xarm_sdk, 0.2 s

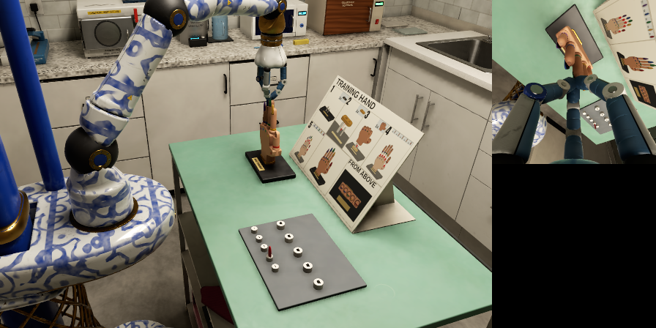R 556 206 244, 0 0 -100, 43 -90 0, 0, tips 0 -5 145, 7 4 146, -6 2 145. Base. Camera 133 -892 715, 26 82 -52, 95 -30 1
arm.set_servo_cartesian([555.5, 205.6, 244.2, 180.0, -0.1, 25.5])
arm.set_gripper_position(0)
arm.move_thumb(0.0, -4.8, 145.2)
arm.move_index(7.3, 4.3, 146.1)
arm.move_middle(-5.7, 1.9, 145.1)
base.move(0.0, 0.0, 0.0)

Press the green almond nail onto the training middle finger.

arm.set_servo_cartesian([555.1, 205.8, 248.4, 180.0, -0.1, 25.5])
arm.move_thumb(0.0, 3.7, 140.5)
arm.move_index(-6.6, -3.8, 137.3)
arm.move_middle(6.5, -3.8, 137.4)
base.move(-0.1, 0.0, 0.0)
